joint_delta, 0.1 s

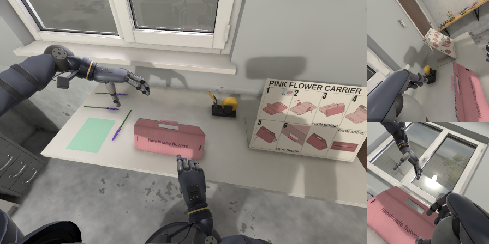R joints 10 27 -84 124 -79 -64 84, 346 52 867, 78 32 -53, 49 20 85, 29, tips 15 16 124, 15 77 125, 7 43 74, -9 40 66, -21 39 60. L joints 68 68 -63 95 127 -61 -53, 521 253 994, 5 -32 -95, -34 89 -32, 96, tips 15 12 123, 21 -105 124, 4 -106 125, -12 -107 122, -28 -104 102. Torso joints 658. Base. Head 8 50. Camera 126 11 1365, 64 9 -77, 14 -99 0

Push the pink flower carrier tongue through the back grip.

done
